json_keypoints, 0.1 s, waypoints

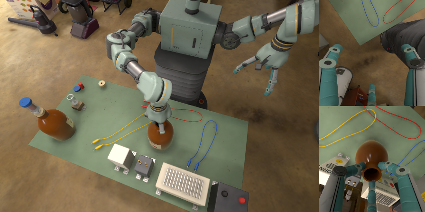R 560 25 209, 0 0 -100, 0 100 0, 37, tips 0 -24 146, 22 12 146, -27 16 146. L 294 345 334, 0 0 -100, 0 -100 0, 142, tips 0 82 147, 71 -41 147, -71 -41 147. Base. Camera 828 139 850, -47 -20 -86, -34 94 -3
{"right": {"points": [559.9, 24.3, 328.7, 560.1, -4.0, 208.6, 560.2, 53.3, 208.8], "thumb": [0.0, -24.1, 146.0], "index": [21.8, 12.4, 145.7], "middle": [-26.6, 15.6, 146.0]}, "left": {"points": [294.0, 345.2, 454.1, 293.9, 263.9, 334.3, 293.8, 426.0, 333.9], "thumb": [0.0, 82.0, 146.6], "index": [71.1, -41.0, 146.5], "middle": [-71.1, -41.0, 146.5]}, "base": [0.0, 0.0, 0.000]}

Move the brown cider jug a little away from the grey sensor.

{"right": {"points": [560.9, 25.7, 335.4, 560.4, 4.5, 215.4, 560.5, 47.0, 215.4], "thumb": [0.0, -1.9, 134.9], "index": [-5.2, -2.7, 129.7], "middle": [1.6, -1.4, 130.9]}, "left": {"points": [294.0, 345.7, 453.8, 294.0, 264.5, 333.9, 293.9, 426.6, 333.7]}, "base": [-0.1, -0.4, 0.000]}
